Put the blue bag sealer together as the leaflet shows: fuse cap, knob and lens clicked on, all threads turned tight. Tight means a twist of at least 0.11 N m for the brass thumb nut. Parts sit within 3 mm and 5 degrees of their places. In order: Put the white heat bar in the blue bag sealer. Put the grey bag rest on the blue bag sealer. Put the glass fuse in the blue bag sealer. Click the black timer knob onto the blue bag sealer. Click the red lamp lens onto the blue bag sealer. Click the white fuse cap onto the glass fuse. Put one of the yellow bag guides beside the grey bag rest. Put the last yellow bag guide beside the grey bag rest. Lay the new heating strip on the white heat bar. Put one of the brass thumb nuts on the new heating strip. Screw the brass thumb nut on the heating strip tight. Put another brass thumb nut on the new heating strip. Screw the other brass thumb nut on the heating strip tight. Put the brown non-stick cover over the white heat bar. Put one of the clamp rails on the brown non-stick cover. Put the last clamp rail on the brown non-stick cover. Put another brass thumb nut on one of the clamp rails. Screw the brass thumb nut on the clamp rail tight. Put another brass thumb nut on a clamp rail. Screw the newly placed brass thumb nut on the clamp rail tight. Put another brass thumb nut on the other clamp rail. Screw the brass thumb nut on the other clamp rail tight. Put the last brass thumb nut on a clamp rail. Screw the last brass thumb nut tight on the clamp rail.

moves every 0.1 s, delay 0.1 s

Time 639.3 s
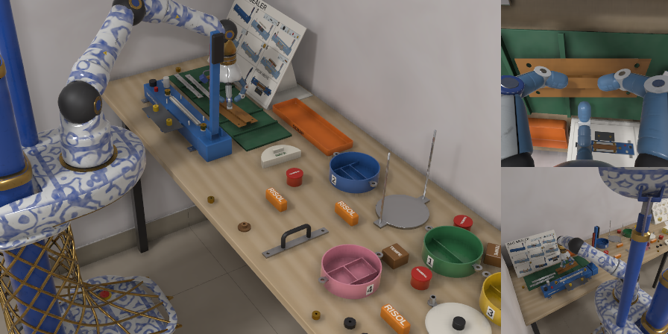C536 R480804762503600494496506600039t500471633i523513632m477513632e411709733

R501509501t500502499
R502513501501500500500
R501515501
R500514500
R501511500
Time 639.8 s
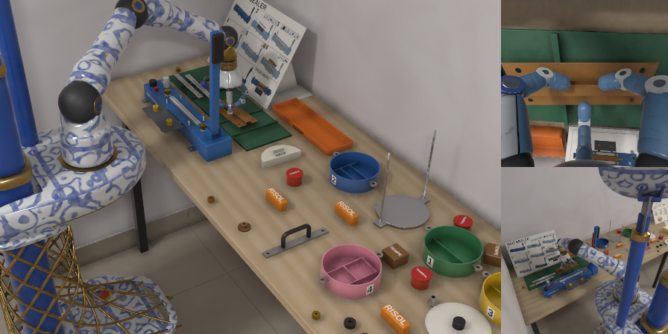C536 R480811763503600495496505600038t500472632i524514632m477513633e413712734

R500507500
hold
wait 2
Rt500502500i498499500m502499500
Rt500505500i496498500m504498500
hold
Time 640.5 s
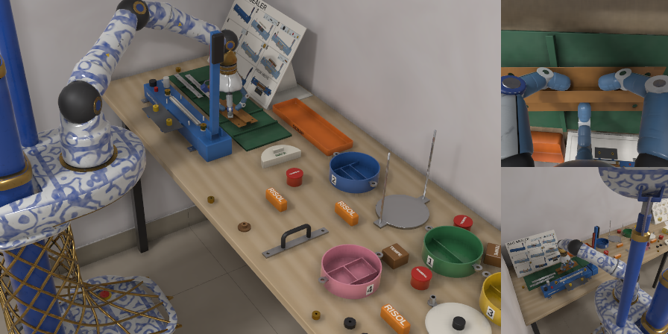C536 R480813763503600495496505600037t500473632i523513632m477513633e413713734

Rt500504500i496498500m504498500
Rt500503500i496498500m504498500
Ri496498500m504497500
R500500500t500500501i496497500m500500499
Rt500498500i495497500m499500499
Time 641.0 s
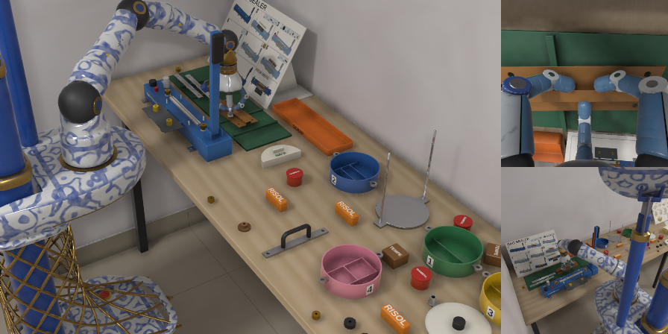C536 R480813763503600495496505600026t500479632i518510633m481511633e413713734

R500501500
Rt500501499i498500499m503499499
R500501500t500504499i497499498m506497498
Rt500504499
Ri497499498m505498498
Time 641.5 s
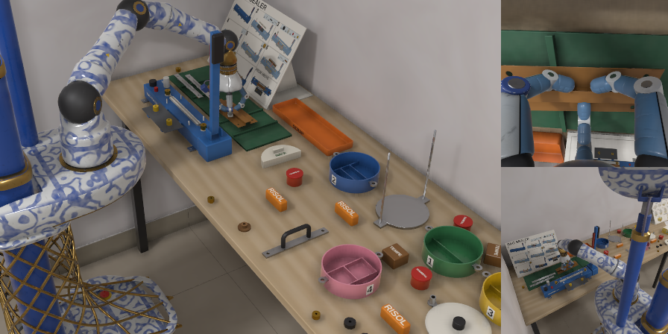C536 R480813763503600495496505600024t500479632i515508632m481510632e414713734

hold
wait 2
R500496499
R500489499
R500477500
R500468500
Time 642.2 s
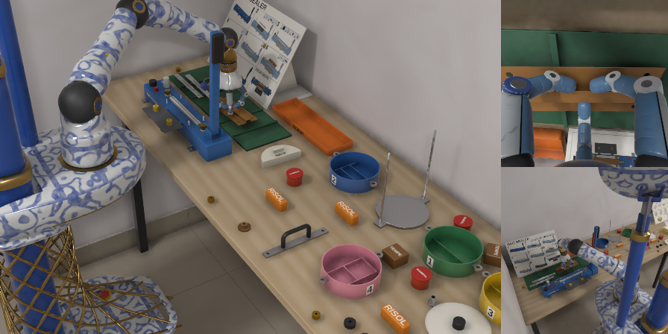C536 R480808763503600495496505600023t500480632i515507632m481511632e413710733

R500459500
R498454499501500501500e493478491
R490455496e487475490
R480460493501501501500e480472488
R468471489501501502500e473470487
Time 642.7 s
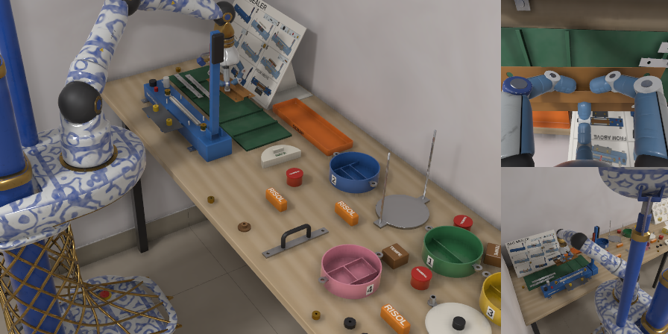C536 R476784761502600497496503600023t500480632i515507632m481511632e406696727

R459483486501501502500e468471485
R455493485e467474484
R454501485500501501500e469478484
R457511485500501502500e473483487
R460520487e479490491
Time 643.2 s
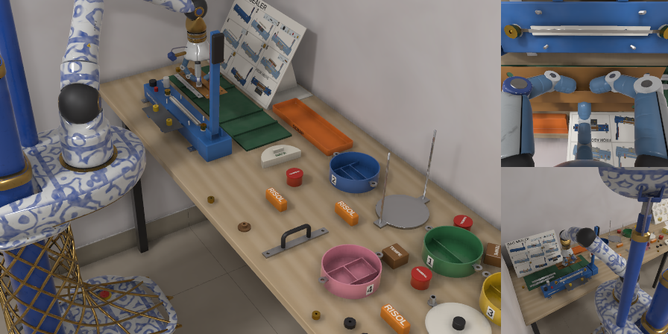C536 R452782753500600500498500600023t500480632i515507632m481511632e389682718

R473528491500500501500e489500500
R486532495
R494526498
R498516499
R500507499
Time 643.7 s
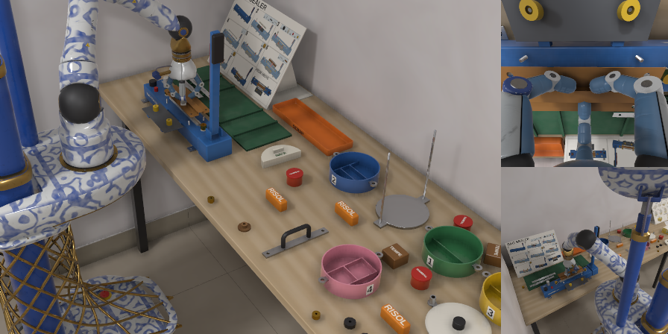C536 R444795751499600500498500600023t500480632i515507632m481511632e387684720

hold
hold
hold
R496503500
R492507499
R494506499
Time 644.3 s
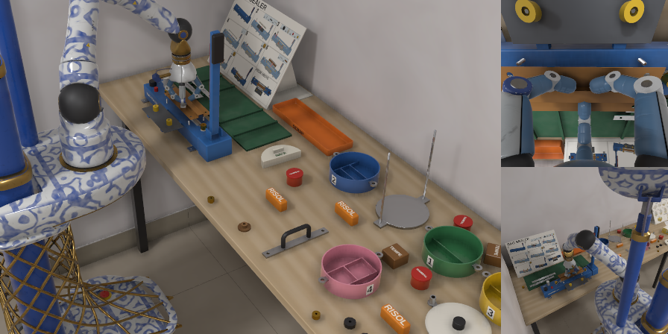C536 R443797751499600500498500600023t500480632i515507632m481511632e386684721

R499503499
hold
R500500500
hold
R500500500500499499500
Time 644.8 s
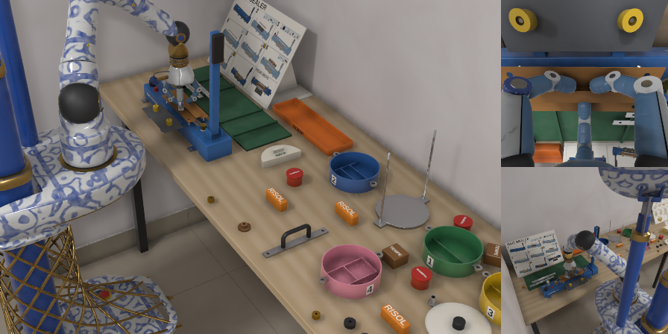C536 R442798750499600500498500600023t500480632i515507632m481511632e386685721

hold
R500500500500500500500
hold
hold
R500501500
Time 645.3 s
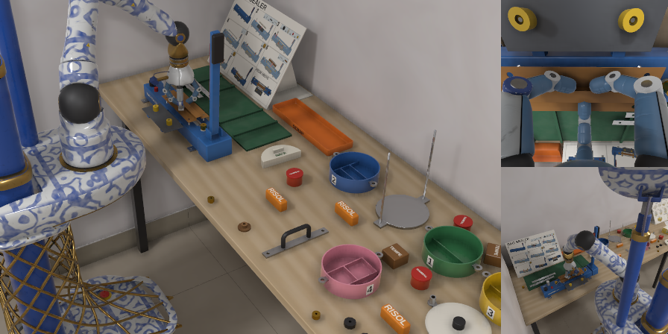C536 R442798750500600500497500600023t500480632i515507632m481511632e386685721

R500502500
R500502500
R500503499
R500505499
R500506500
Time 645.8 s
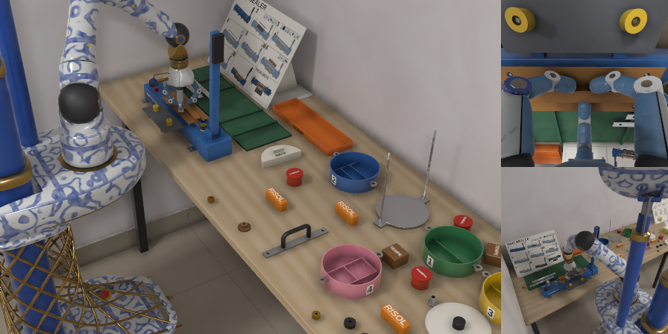C536 R442800750500600500497500600023t500480632i515507632m481511632e387685722

R500505501
R500505500
R500505500
R500504500
hold
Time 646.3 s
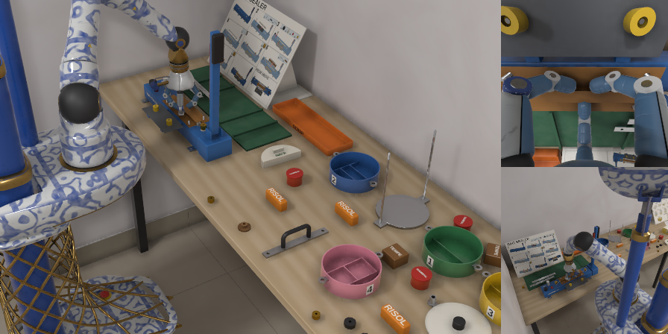C536 R442803750500600500498500600023t500480632i515507632m481511632e387687723

hold
hold
Rt500500499i498501498m504498498
Rt500498500i501503500m501500499
Rt500495501i506505501m498501500
R500498500t500495501i507506501m496502500
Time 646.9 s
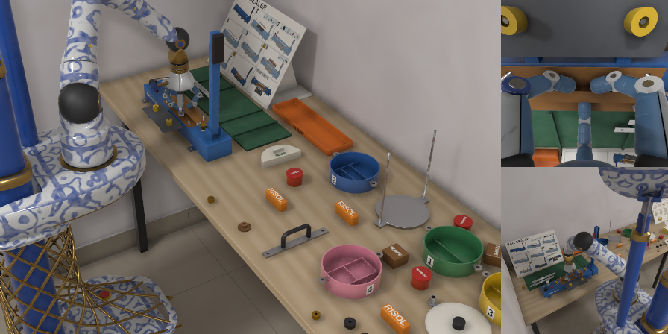C536 R442803750500600500498500600027t500478632i517509632m480511632e387687723

R500491500t500495501i506505501m496502500
R500483500500501500500t500498500i503502500e493494495
R499470500500503501500m499501500e489489490
R500459503500508501500
R502459512500519500500
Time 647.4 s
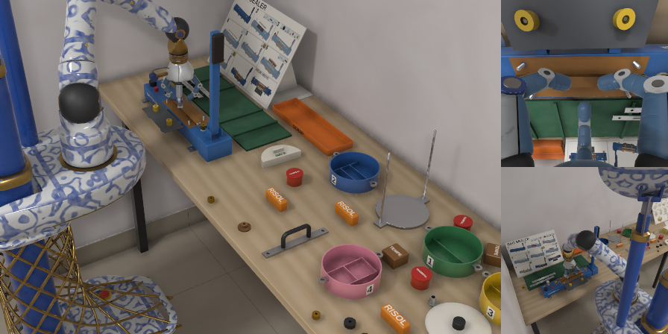C536 R442790751499600500504500600037t500474633i523513632m477513632e384682718

R504466522500530500500
R506478532500536501500
R508488538501537501500e499524523
R508495540501537501500e501529525
R507498540501538500500e504529523
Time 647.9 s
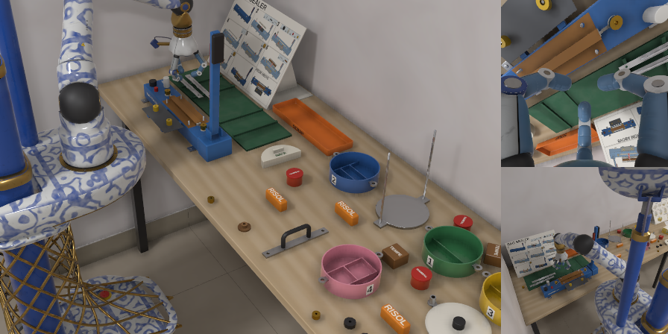C536 R445779768499600501564500577037t500474633i523513632m477514632e381690726

R508500541502538500500e507528521
R508501541502538500500e510528519
R508501541502537500500e513529517
R508502540502537499500e516529515
R508508539502538499500e518531513
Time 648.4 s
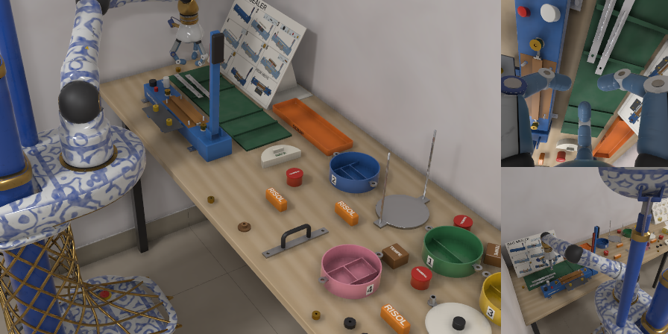C536 R449779791501600502599499516037t500474633i523513632m477514632e388707736

R507515538503538499500e521533513
R506525532503537499500e520534512
R504533525502534499500
R503539516502524499500
R502539507502514500500
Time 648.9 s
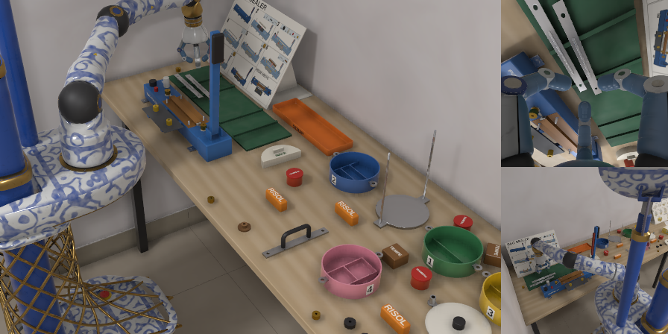C536 R452794806504600502589497454037t500474633i523513632m477514632e398725742

R500529502
R501518500
R500509500
hold
hold
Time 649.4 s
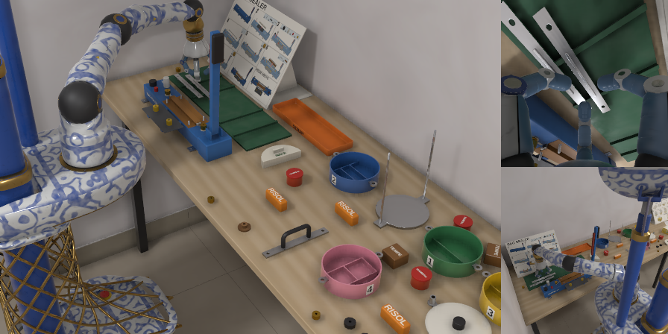C536 R452803806504600503586498450037t500474633i523513632m477514632e398729742

hold
R500506499t500506500i496498500m504497500
R499513498
R499516498500500499500i496498500m504497500
R499516498t500503500i496498500m504498500
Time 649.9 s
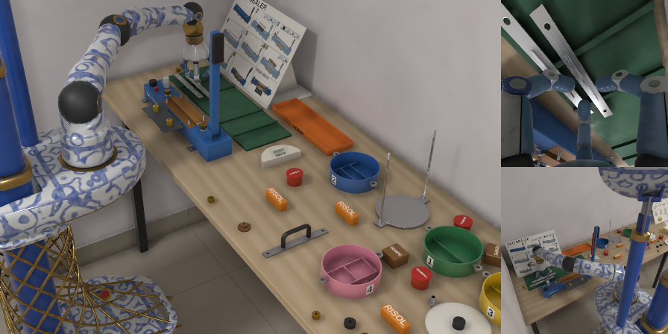C536 R451808806504600503586498450027t500479633i519511632m481511632e397731743

R499513499t500499500i499499500m501500500
R500509500t500501499i496498498m504498498
R500505500t500499500i500499500m501500500
Rt500502499i497498498m503498498
Rt500501500i500500501m500500501
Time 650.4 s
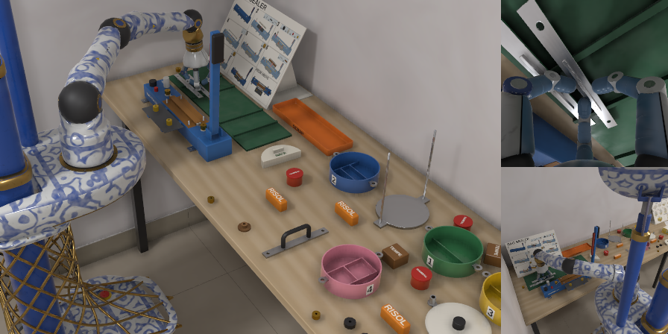C536 R451812806505600503586497450021t500480632i516509631m484509631e397733743

Ri498499500m502499500
Rt500503499i495497498m505497498
R500500500t500504498i494497497
Rt500500501i502501501m498501501
hold
R500500500
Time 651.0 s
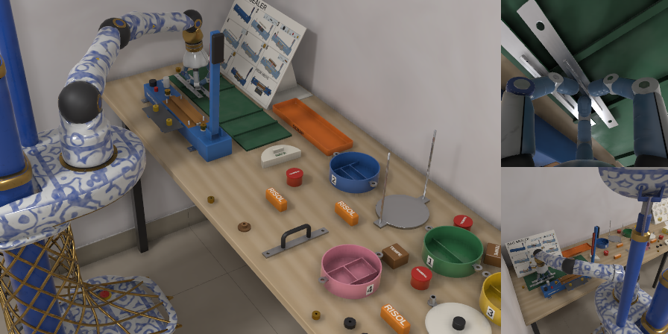C536 R451812806505600503586497450017t500483632i514508631m486508631e397733743

Ri502501501
hold
Rt500502501i498499501m502499501
Rt500504501i496498501m504498501
R500501500t500504500i496498500
Rt500504500i495497499m504497500
Rt500504500i495497499m504497500
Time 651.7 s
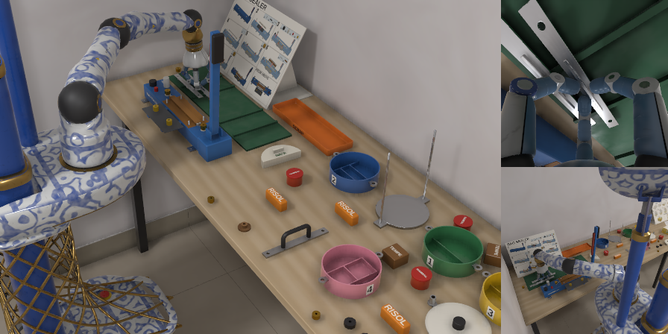C536 R451812806505600503586497450012t500486632i513507633m488507632e397733743

Rt500504500i495497500m504498500
Rt500504500i496498500m504498500
Rt500504500i500500499m500501500
R501501499t500505500i501500499
Rt500505500m499501500
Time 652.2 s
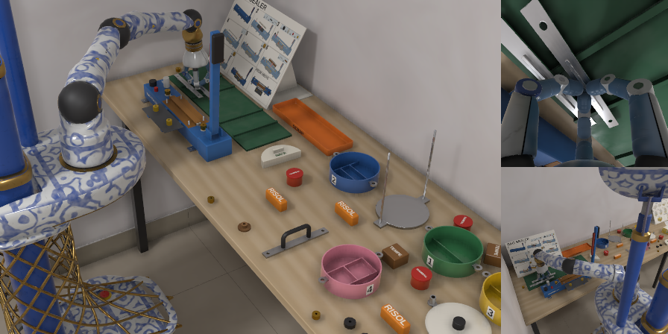C536 R451812806505600503586497450005t500490633i510506633m491505633e397733743

Rt500500499i497498498m502499499
Rt500500498i494496496m504497497
hold
R500500500i495497498
Rt500502499i495498498m502500499
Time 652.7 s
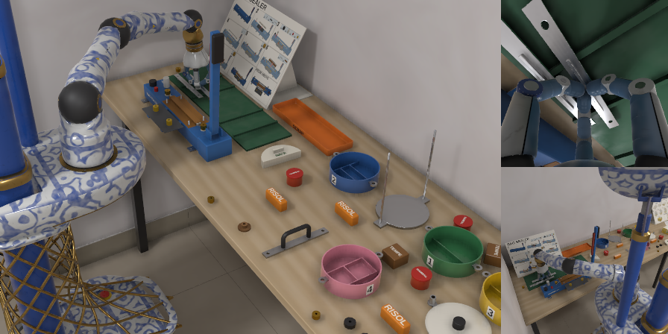C536 R451812805505600503586497450003t500491632i510506632m492504631e397733743

hold
hold
R500495500
R500488500
R500477500
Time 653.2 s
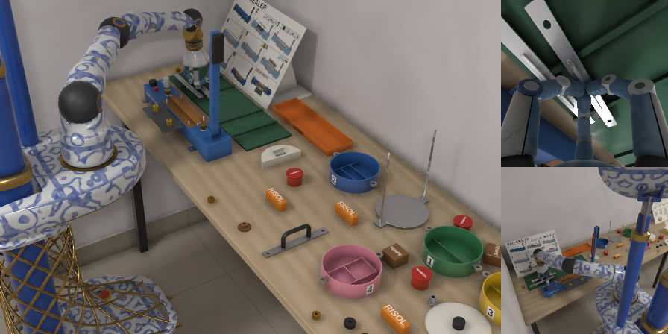C536 R451810806505600503586497450003t500492632i510506633m492504631e396731743

R500467500
R500459499499500501500
R500454497499500502500
R501456487499500502500e498477495
R501461476498500502500
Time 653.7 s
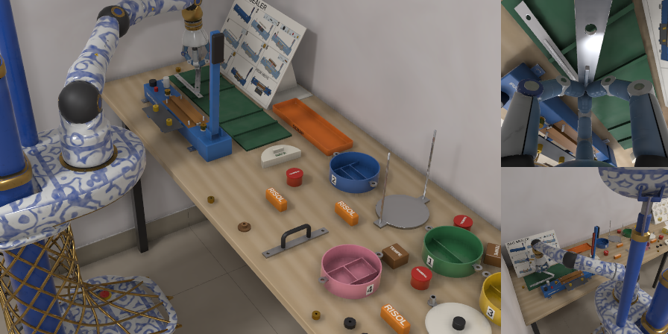C536 R452788803503600502587499450002t500491632i508507633m493504631e396720740

R501472465498500503500i498495498m502498499
R503484456498499503500
R502493452498499503500
R502498451497500503500e485481491
R503501450497500503500e488485492
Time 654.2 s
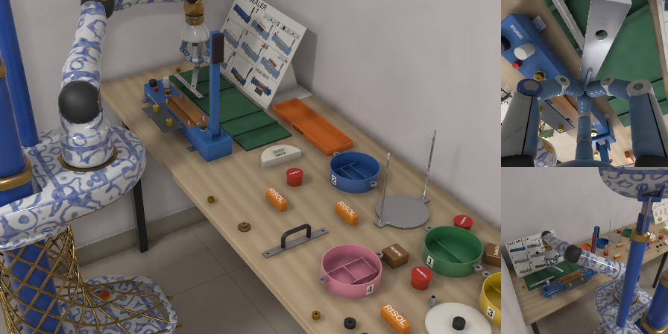C536 R453779780498600500587502451001t500491633i508506633m494503631e387704735

R503504451497499503500
R502512454497499502500
R502521459497500502500
R501529471
R501532484e502512507
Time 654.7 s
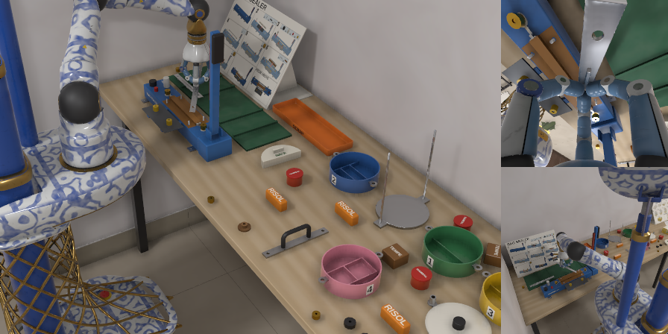C536 R454788757494600497587504451001t500491633i508506633m494503631e386699732

R501526494
R500516498
R500507499
hold
hold
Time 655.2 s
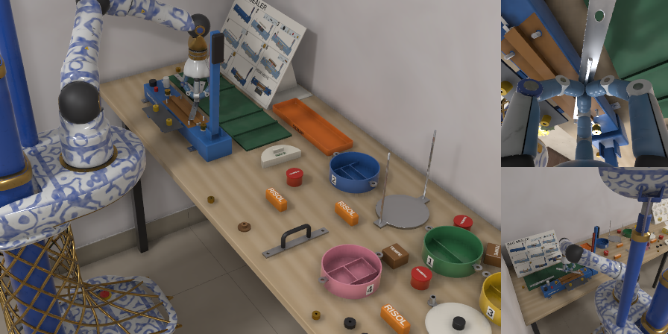C536 R454796756494600496587503451002t500491633i508506633m494503631e386703734

hold
R498499500500496500500
R497498500500493500500
R495496499500490500500
R493496498500487500500
R491497497500485500500
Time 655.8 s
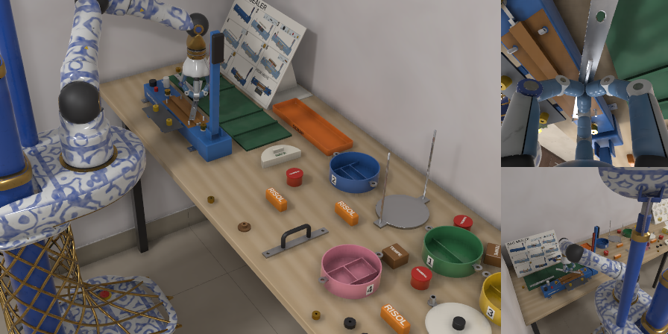C536 R452795755495600496593503463002t500491633i508506633m494503631e384701733

R491498497500484501500e493495497
R492499496499483501500t500503498i499495497
R492500495499483500500
R491499494500484500500
R492499493500485500500
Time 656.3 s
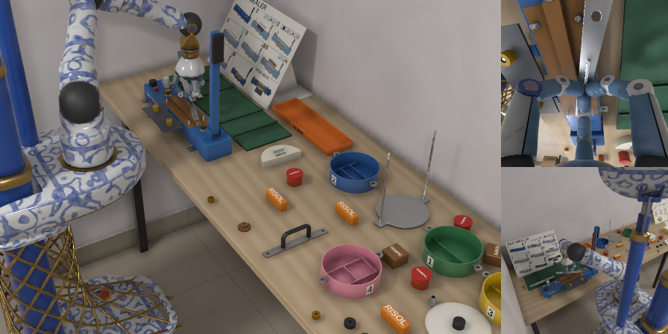C536 R448794753496600494600504494002t500491633i509506633m494503631e381697730

R493500494500486500500
R494500494500487500500
R496499495500490500500
R498500496499494500500
R499500499
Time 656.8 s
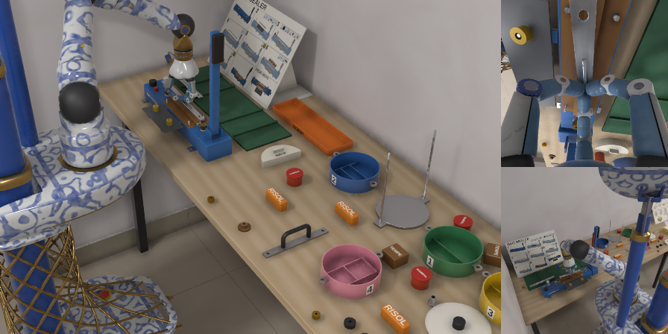C536 R444794750498600493598503517002t500491633i509506633m494503631e379693727

hold
hold
hold
R500501500500502500500
R500503500501505500500
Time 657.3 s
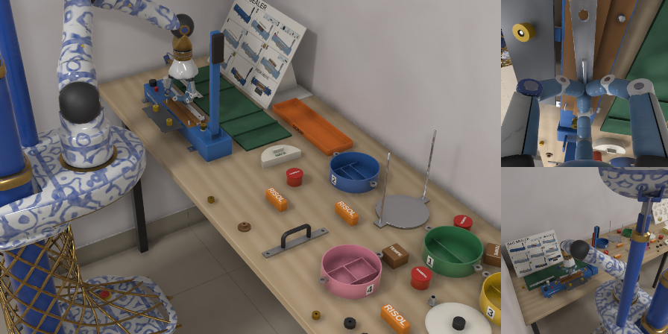C536 R444794750498600493599504517002t500491633i509506633m494503631e379693728

R500504500501507500500
R500505500500508500500e498507505
R500506500500508500500
R500506500500507500500
R500506499
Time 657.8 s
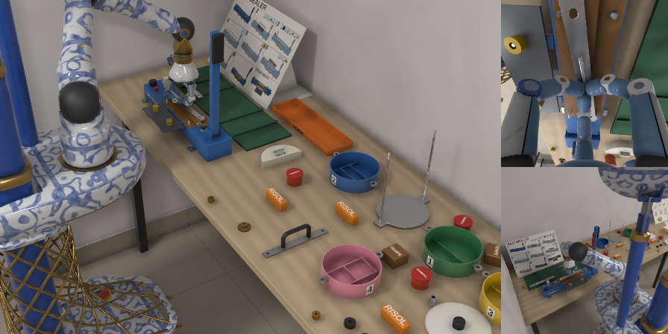C536 R444798750497600494600504503002t500491633i510505633m494503631e379696730

R500506499
R500505500
R500504500
hold
hold
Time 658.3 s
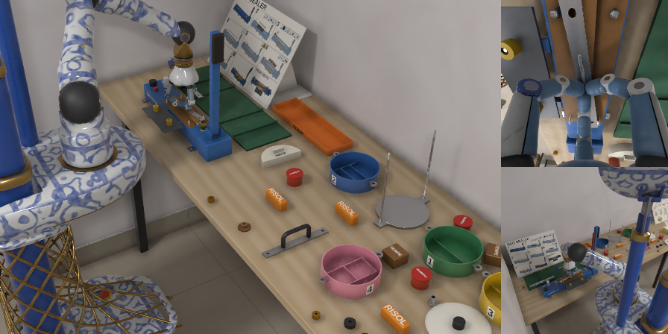C536 R444800750497600493600504502002t500491633i510505633m494503631e380697730

Ri497498498
Rt500501500i499499500m501500500
Rt500499500i501500500m499500500
Rt500498500i501501500m499501500
Rt500497500i502501500m498501500
Rt500497500i503502500m497502500
Rt500494500i505503500m494504501
Rt500494500i505503500m493505501
Rt500495500i503502500m493504502
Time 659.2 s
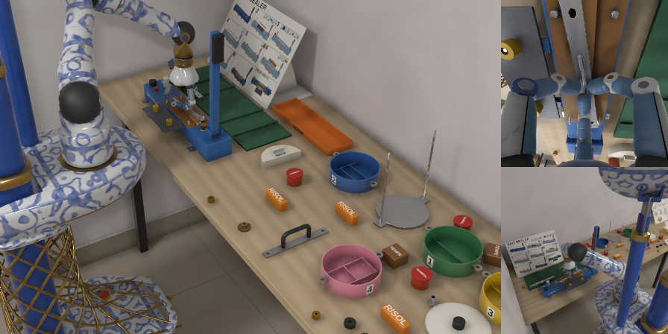C536 R444800750497600494600504502014t500484633i515508633m489506631e380697730

Rm494503502
Rm495503502
hold
Rm496502502
R500499500m497502502
R500497500500502500500
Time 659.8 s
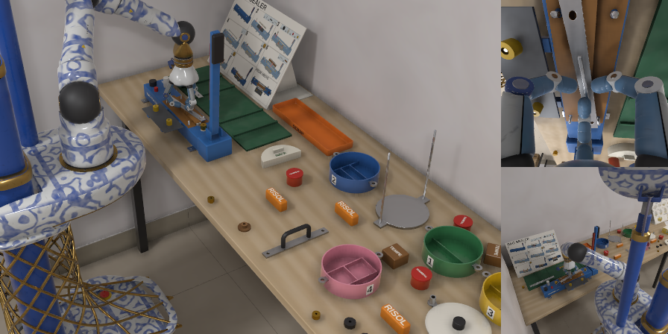C536 R444800750497600493600503502021t500481633i516509633m484509632e380697730

R500494500502508499500
R500492500504514497500m501499500
R500494499505516496500m502499500
R500497499505517497500m502499499e490498498
R501498500504516497500
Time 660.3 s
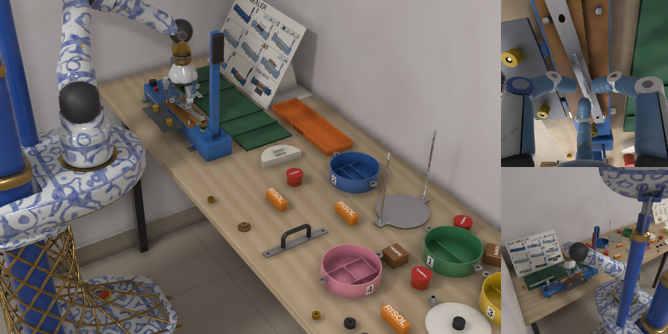C536 R444797750500600500598500481022t500481633i516509633m483510633e376695728

R500499500503513497500
R500500499502507498500
hold
R500500500500500500500
hold
